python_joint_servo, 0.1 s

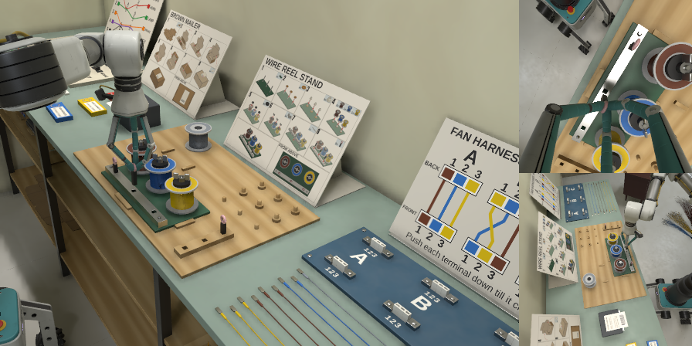R joints 128 51 -116 128 105 -78 59, 492 -186 106, 0 0 -100, 98 22 0, 0, tips 0 -6 198, 5 4 198, -3 4 199. Torso joints 269. Base. Camera 296 -1312 747, 37 78 -50, 91 -40 5
arm.servo_j([2.240, 0.883, -2.029, 2.242, 1.837, -1.362, 1.025])
arm.gripper.move(0.000)
arm.move_thumb(0.000, -0.006, 0.198)
arm.move_index(0.005, 0.004, 0.198)
arm.move_middle(-0.003, 0.004, 0.199)
torso.move(0.269)
base.move(0.000, 0.000, 0.000)

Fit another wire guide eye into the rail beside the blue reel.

arm.servo_j([2.236, 0.885, -2.029, 2.245, 1.833, -1.355, 1.028])
arm.gripper.move(0.015)
arm.move_thumb(0.000, 0.010, 0.192)
arm.move_index(-0.012, -0.007, 0.190)
arm.move_middle(0.015, -0.009, 0.189)
